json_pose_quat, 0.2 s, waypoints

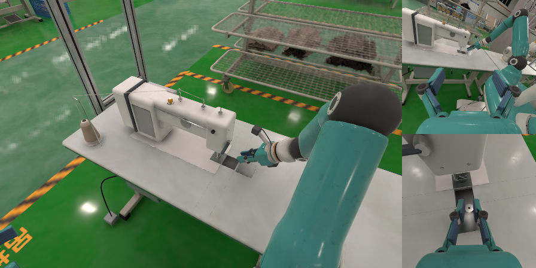R 339 -540 728, 71 7 -70, 10 -100 1, 17. L 448 66 938, -10 -99 -13, -94 5 33, 96. Camera 115 -60 1357, 47 -52 -71, -74 -67 0
{"right": {"position": [0.339, -0.540, 0.728], "rotation": [0.016, -0.920, -0.046, -0.389], "gripper": 0.017}, "left": {"position": [0.448, 0.066, 0.938], "rotation": [0.557, 0.592, -0.465, 0.353], "gripper": 0.096}}

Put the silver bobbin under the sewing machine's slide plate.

{"right": {"position": [0.359, -0.528, 0.714], "rotation": [0.012, -0.920, -0.034, -0.390], "gripper": 0.000}, "left": {"position": [0.447, 0.066, 0.938]}}
